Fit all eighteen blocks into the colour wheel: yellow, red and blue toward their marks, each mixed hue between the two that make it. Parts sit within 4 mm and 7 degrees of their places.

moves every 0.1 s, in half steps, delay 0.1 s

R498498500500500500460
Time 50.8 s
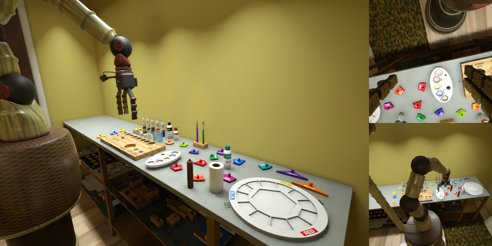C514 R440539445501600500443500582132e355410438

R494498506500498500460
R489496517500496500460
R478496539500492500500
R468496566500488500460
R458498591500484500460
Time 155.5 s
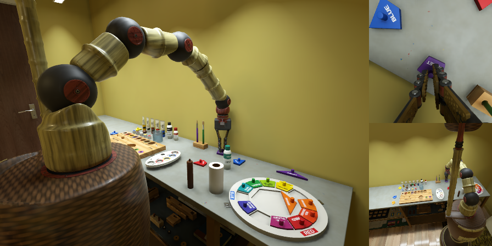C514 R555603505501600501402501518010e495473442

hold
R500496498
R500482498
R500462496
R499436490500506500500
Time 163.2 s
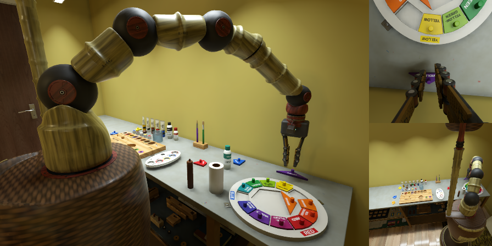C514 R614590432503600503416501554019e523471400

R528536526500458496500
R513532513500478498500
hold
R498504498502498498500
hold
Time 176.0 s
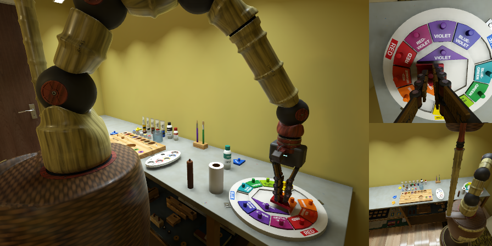C514 R579596384500600500430500571009e509450377

R498510496500498500500
R498520496500496500500
R496524496
R498520498
R498516498
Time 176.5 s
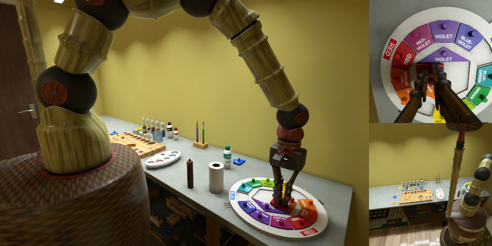C514 R579599383500600500428500570009e511452377

R498512498
R498508498
hold
hold
R498502498500500500510
R498502498500500500506
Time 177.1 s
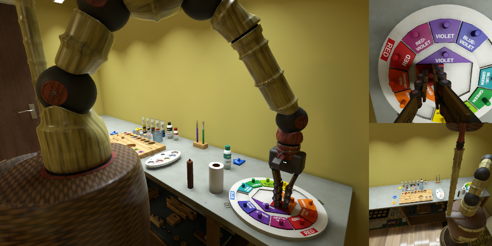C514 R579602383500600500428500570009e511454377

hold
hold
hold
hold
R500492498500500500509
R500478498
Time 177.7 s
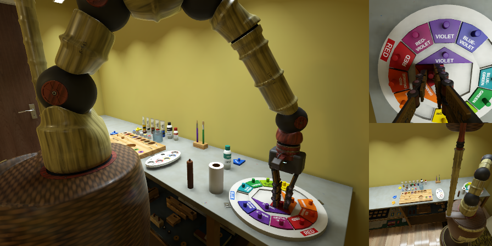C514 R579602383500600500428500570015e511454377

R498452502
R495428508500498500500
R488410525500494500500
R473408546500488500500
R460412571500484500500
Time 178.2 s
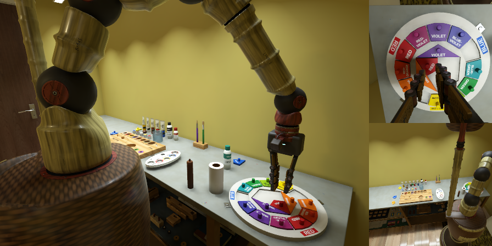C514 R577586387501600500426501568024e505444377

R448420593500478502500
R441440608500476502500
R437468614500474502500
R437490614500474502500
R437500612502472502500
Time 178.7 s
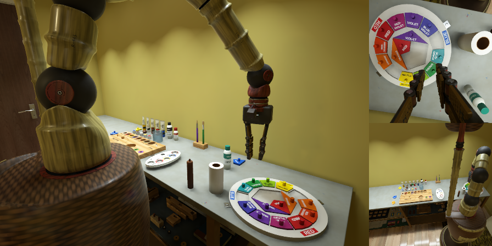C514 R563570413501600499414501552024e491431388

R437502610502472502500
R437502612502474502500
R437504612502474502500
R437504612502474502500
R437504612502474502500
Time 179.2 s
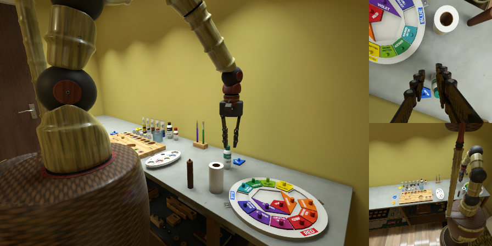C514 R549570439501600499405501533024e483430401

R437502614502474500500
R437502614502472500500
R439502614502472502500
R442510606502474502500
R448524593502478502500
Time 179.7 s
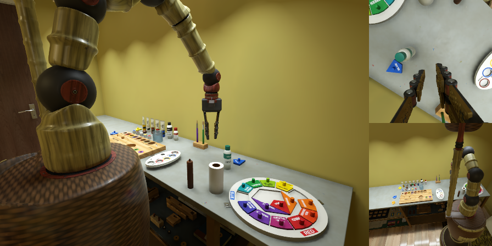C514 R532570472500600499400500507024e476432415

R458534571502484502500
R473540546502488500500
R486534525
hold
hold
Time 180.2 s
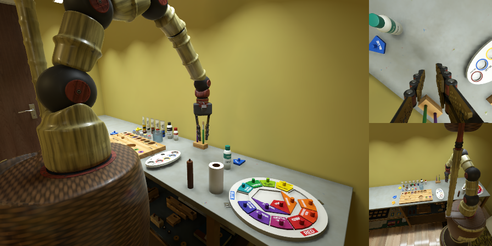C514 R524578486500600499400500496024e474438426

hold
hold
hold
hold
B500504500
B499510500
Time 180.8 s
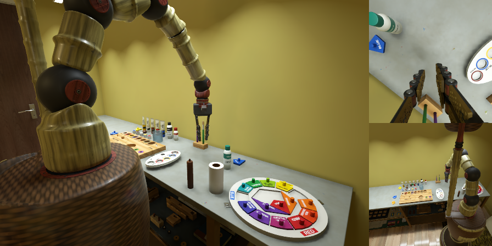C514 R524578486500600500400500496024e475439426

B497519500
B496526500
B495534500
B495541500
B494547500
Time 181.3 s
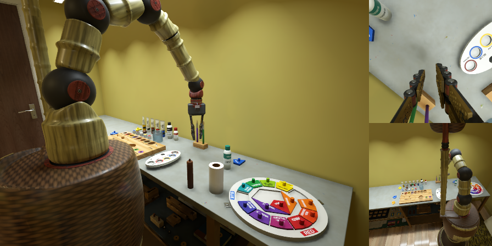C514 R517579496500600499400500496024e467437432

B493552501
B492556501
B491559500
B491560500
B491561501
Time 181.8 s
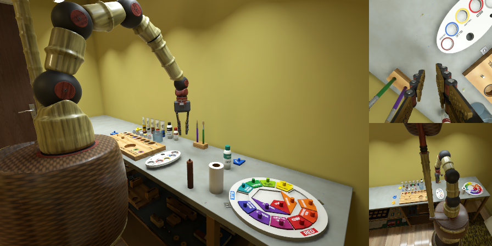C514 R495576515501600500400501496024e449436451

B492560501
B493559500
B493557499
B493554499
B493549500
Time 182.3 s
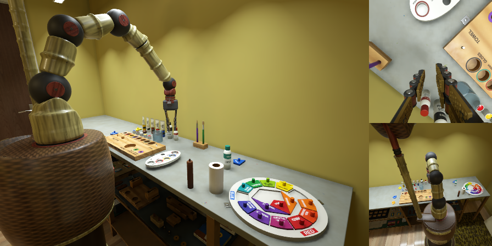C514 R477578539500600499400500496024e431439476

B494543501
B495536501
B496530500
B497522500
B498515500
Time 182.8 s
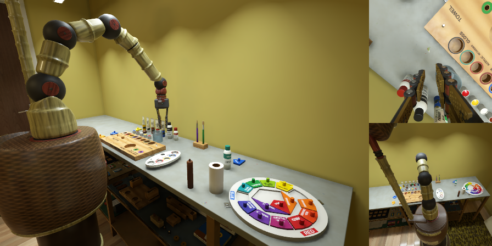C514 R463578553501600500400501496024e417439492

hold
hold
R496500502
hold
hold
